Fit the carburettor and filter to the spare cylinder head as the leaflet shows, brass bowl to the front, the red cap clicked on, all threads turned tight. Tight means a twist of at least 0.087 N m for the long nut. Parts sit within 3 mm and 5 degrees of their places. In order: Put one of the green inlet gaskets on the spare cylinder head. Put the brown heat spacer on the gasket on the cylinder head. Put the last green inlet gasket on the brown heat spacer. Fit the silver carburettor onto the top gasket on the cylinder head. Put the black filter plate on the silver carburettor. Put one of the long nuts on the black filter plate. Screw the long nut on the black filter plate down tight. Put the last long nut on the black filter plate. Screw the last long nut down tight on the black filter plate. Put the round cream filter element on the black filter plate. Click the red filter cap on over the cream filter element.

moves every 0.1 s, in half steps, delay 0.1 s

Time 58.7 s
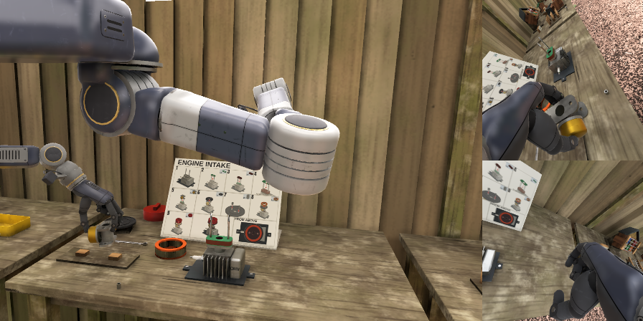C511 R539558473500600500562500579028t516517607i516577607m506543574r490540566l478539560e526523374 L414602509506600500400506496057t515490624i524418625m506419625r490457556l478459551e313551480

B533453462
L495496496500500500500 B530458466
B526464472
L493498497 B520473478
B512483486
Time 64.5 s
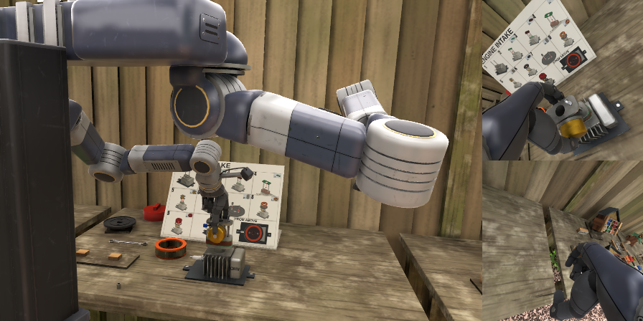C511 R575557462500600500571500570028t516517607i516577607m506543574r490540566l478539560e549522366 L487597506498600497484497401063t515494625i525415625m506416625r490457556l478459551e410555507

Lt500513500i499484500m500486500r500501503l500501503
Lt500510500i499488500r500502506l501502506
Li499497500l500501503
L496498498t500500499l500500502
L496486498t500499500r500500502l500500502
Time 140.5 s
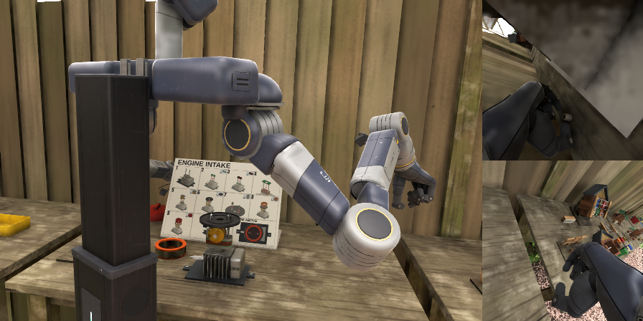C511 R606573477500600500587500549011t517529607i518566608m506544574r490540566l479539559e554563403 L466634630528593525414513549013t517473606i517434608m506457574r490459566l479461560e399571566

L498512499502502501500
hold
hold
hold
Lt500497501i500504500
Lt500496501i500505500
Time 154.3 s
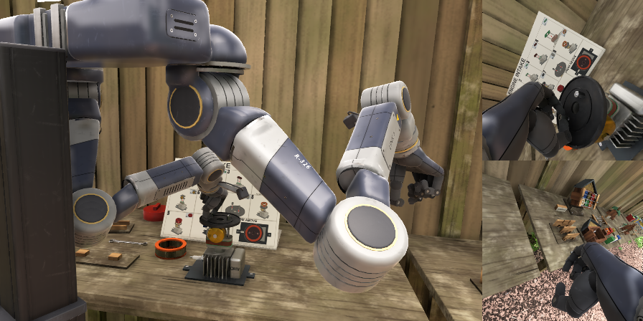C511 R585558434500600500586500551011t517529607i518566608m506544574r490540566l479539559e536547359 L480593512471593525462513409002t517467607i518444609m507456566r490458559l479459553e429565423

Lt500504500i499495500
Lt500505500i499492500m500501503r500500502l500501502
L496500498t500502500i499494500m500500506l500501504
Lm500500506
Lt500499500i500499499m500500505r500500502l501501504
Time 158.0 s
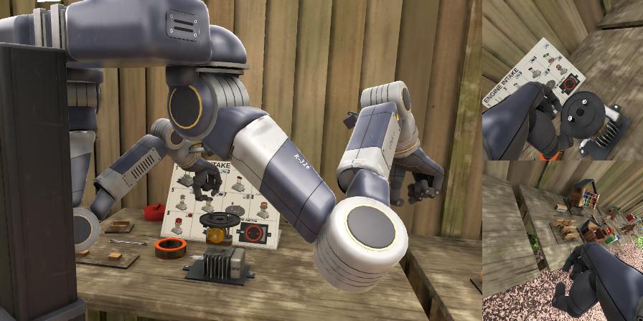C511 R585558434500600500586500551011t517529607i518566608m506544574r490540566l479539559e536548359 L480579505510599507446511417011t517471607i517435608m507457574r490460566l478461559e414579442

L502512505499514497500e452520584
L500510504499514497500e452514588
L500508506500514500500e456508590
L499504508500514500500e461500592
L497502507498512499500e464492596
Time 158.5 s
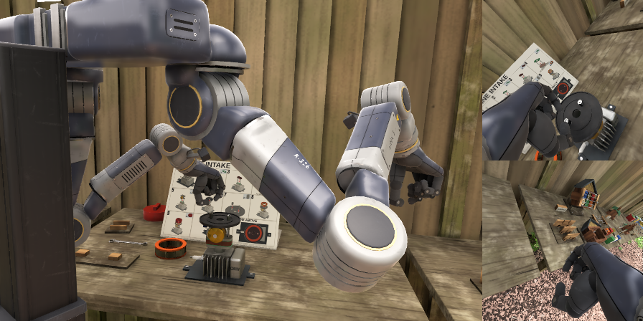C511 R585558434500600500586500551011t517529607i518566608m506544574r490540566l479539559e536547359 L482582507512599505435511425011t517471607i517435608m507457574r490460566l478461559e401584466

L495500507497512501500e468484597
L497494507497512503500e475476596
L497492507498510504500e481470592
L497490507498510504500e485466587
L497486507498510504500e490462585
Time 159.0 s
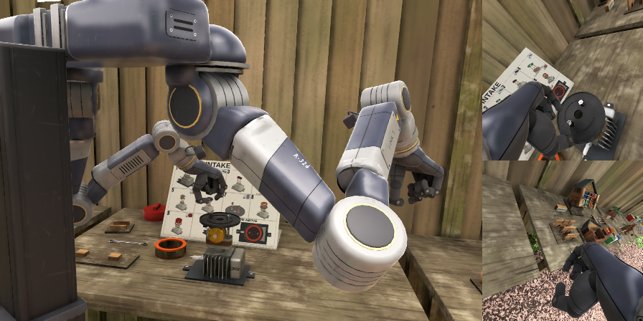C511 R585558434500600500586500551011t517529607i518566608m506544574r490540566l479539559e536547359 L482582509511599502427509432011t517471607i517435608m507457574r490460566l478461559e393579492

L498484506498508504500e495456578
L496484505500508506500e498454571
L496482505500506506500e501454565
L497482503498506504500e503454560
L497482501498506504500e504456552
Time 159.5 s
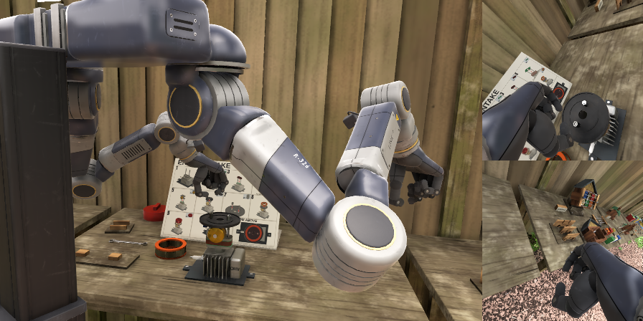C511 R585558434500600500586500551011t517529607i518566608m506544574r490540566l479539559e536548359 L481577511505600500421504438011t517471607i517435608m507457574r490460566l478461559e392564516

L497482501500504504500e507458544
L497484501500502504500e506462537
L498486499500502504500e508466534
L496488500501502503500e504470526
L496490500499502502500e503476519
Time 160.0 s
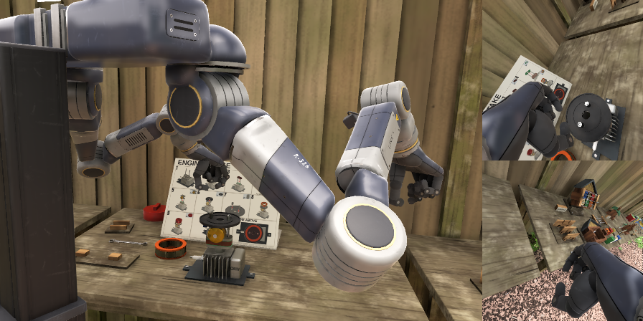C511 R585558434500600500586500551011t517529607i518566608m506544574r490540566l479539559e536548359 L481573511501600500419501441011t517471607i517435608m507457574r490460566l478461559e394554526

L498492499499502502500e505482513
L498494499e503488508
hold
hold
L496510498500492500500
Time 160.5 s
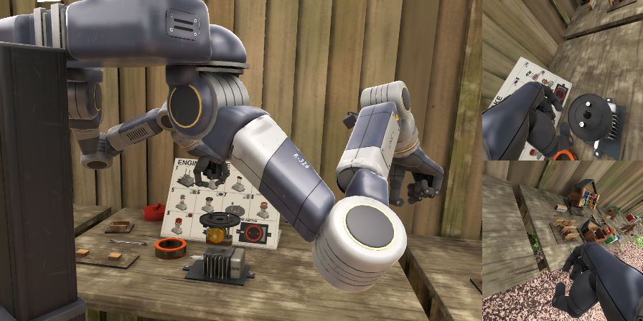C511 R585558434500600500586500551011t517529607i518566608m506544574r490540566l479539559e536547359 L481571511500600500419500442011t517471607i517435608m507457574r490460566l478461559e394551528

L496520498500480500500
L498530499500472500500
L497538501500466500500
L496540500503464499500
L496540498503464499500e522524483
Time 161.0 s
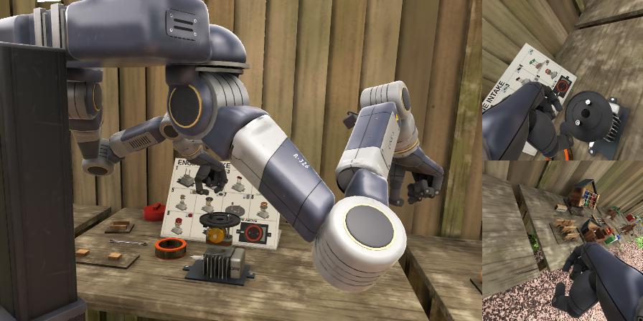C511 R585558434500600500586500551011t517529607i518566608m506544574r490540566l479539559e536547359 L481579511500600500435500424011t517471607i517435608m507457574r490460566l478461559e398557524

L496540498500464500500e524522484
L498538499500468500500e520522483
L498536499500480500500e506516485
L498534499500492500500
L496528500
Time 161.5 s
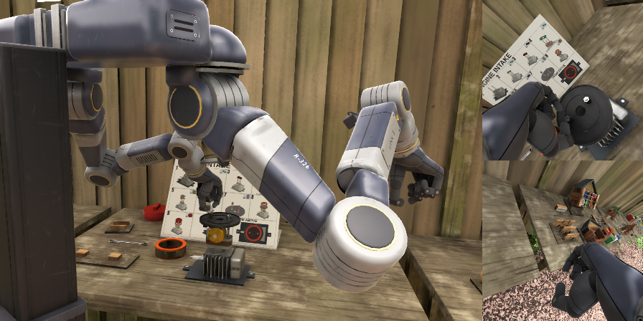C511 R585558434500600500586500551011t517529607i518566608m506544574r490540566l479539559e536547359 L481589511500600500456500410011t517471607i517435608m507457574r490460566l478461559e402562520

L496520500
hold
L498502499
hold
hold
Lt500496500i500504500
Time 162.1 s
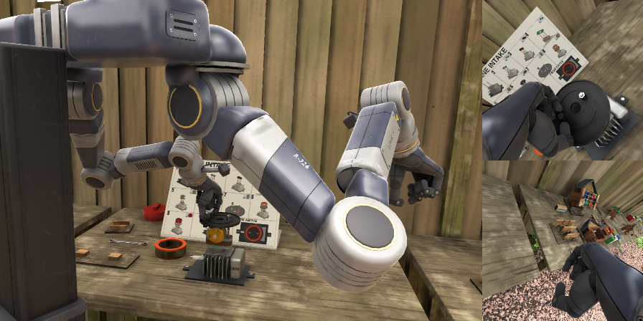C511 R585558434500600500586500551011t517529607i518566608m506544574r490540566l479539559e536548359 L481594511500600500457500410011t517471607i517435608m507457574r490460566l478461559e400563519

Lt500495500i500505500
hold
Li501505500
Lt500499500i500505500
Lt500499500i500505500
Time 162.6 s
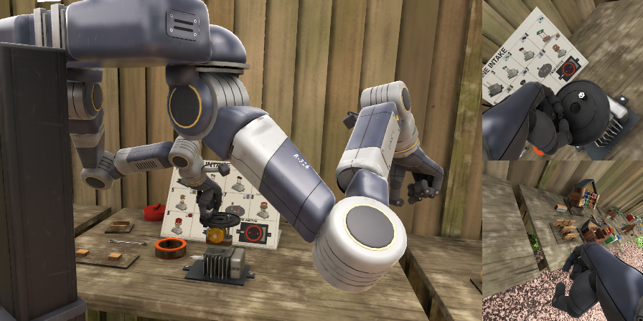C511 R585558434500600500586500551011t517529607i518566608m506544574r490540566l479539559e536548359 L481594511500600500457500410002t517466607i518441608m507457574r490460566l478461559e400563519

Lt500497500i500505500
Li500500499
Lt501499498i501503498
Lt501495496i501507496m500500498r500500498l500500498
Lt501490494i502511494m500500497r500500497l501500497
Lt501489494i502512493m500500497r500500497
L496498498500508500500t501488494i502512493m500500497r500500497l501499497
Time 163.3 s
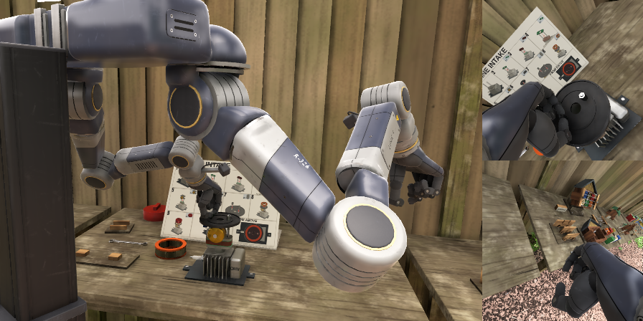C511 R585558434500600500586500551011t517529607i518566608m506544574r490540566l479539559e536548359 L481594511500600500457500410000t518465606i519444608m507457571r490460563l479461557e400563519

L498498499500544500500m500500497r500500497
L501498498500584500500m500500497l500500498e421440538
L500500500500600500500t503488494i497511493m500500497r500500497l500500498
L499500497498602499500e431400547
L499500497500596500500t504489494m500500497r500499497l500499498
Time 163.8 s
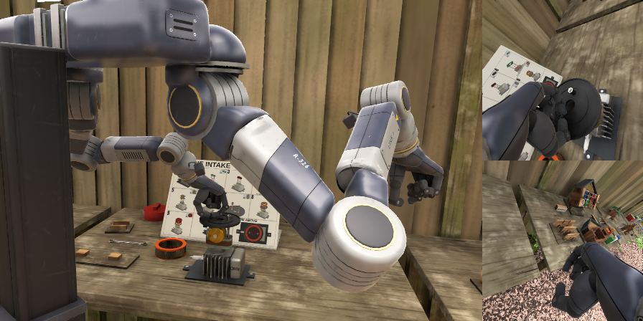C511 R585558434500600500586500551011t517529607i518566608m506544574r490540566l479539559e536548359 L482594511500600500408500461000t516464606i520444608m507457567r490460559l479460553e383546529

L496500498500588500500
L496500498498580499500
L498500499498570499500m500499498r500499499l500499499
L498500499500564500500
L498500499500566500500e526504506
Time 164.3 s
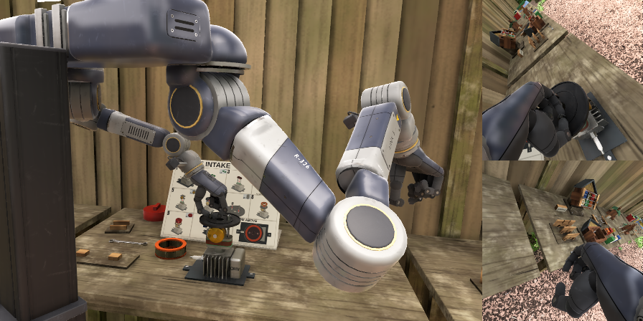C511 R585558434500600500586500551011t517529607i518566608m506544574r490540566l479539559e536548359 L482594511500600500404500527000t518465606i519444608m507456564r490459557l478459552e384523538

L499500497500574500500m500499499r499499499e526552496
L499500497500580500500
L497500497498588499500
L497500497500598500500
L498500495501604498500e600494509
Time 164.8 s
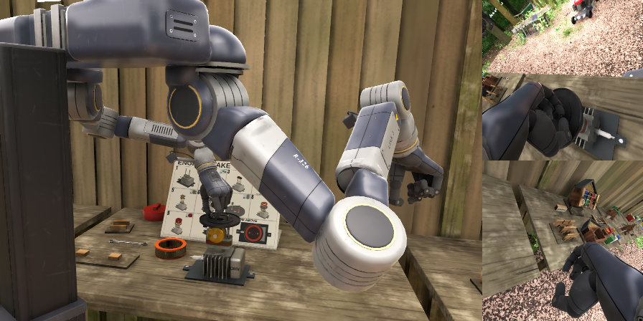C511 R585558434500600500586500551011t517529607i518566608m506544574r490540566l479539559e536548359 L482594511500600500449500586000t518465606i519444608m507455562r490458556l478458551e394530538

L496500494501606498500
L495500496500604500500e607482497
L495500496502604501500e608472491
L493500495502604501500e599466485
L493500495500604500500e587470480
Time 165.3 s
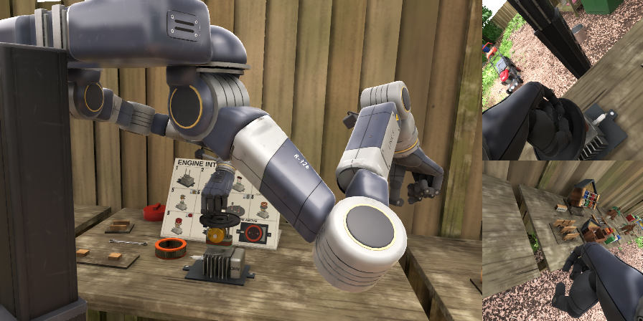C511 R585558434500600500586500551011t517529607i518566608m506544574r490540566l479539559e536548359 L482594510500600499554501584001t518465606i519445608m507455562r490458556l478458551e427524538

L494500498500604500500e577476476
L494500498503604499500
L494500498503574499500
L496500498500530500500
hold
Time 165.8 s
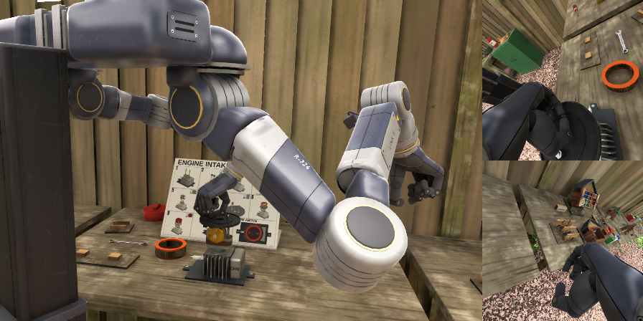C511 R585558434500600500586500551011t517529607i518566608m506544574r490540566l479539559e536548359 L481594510499600499596501527000t519465606i519445608m507455562r490458556l478458551e440520533

L496500498503500499500
hold
Lt500489494i502511493r500499500
Lt500495498i501505497
Lt500501500i499500500r500501500
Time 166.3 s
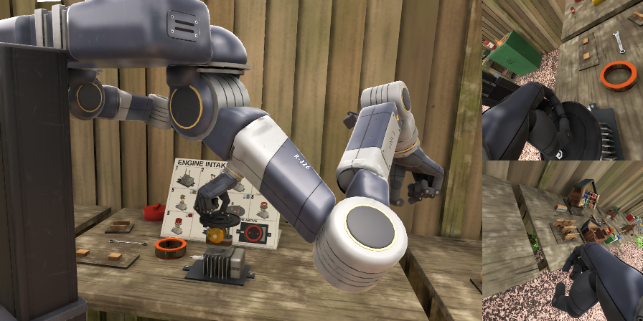C511 R585558434500600500586500551011t517529607i518566608m506544574r490540566l479539559e536548359 L481594510499600500596501527000t519465606i520445608m507455562r490458556l478458551e440520533

Lt500502500i499498500r500501500
Lt500503500i499497500
Lt500504501i500496500
Lt499506501i499492500m500501504r500501502l500501502
Lt499503500m500501506r500501506l500501503
